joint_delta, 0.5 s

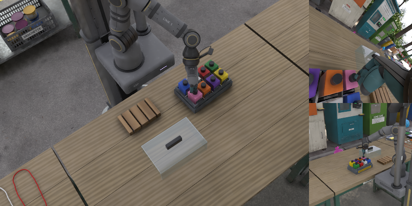R joints -19 2 11 122 -47 52 99, 428 101 112, 1 0 -100, 76 -65 1, 0, tips 18 37 67, 15 38 104, 5 37 63. Torso joints 522. Base. Camera 1025 -375 1285, -47 23 -85, 57 81 -10

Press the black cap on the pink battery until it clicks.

R496525503500487493523500t500500500i500502501m500500500 T498 B500500500
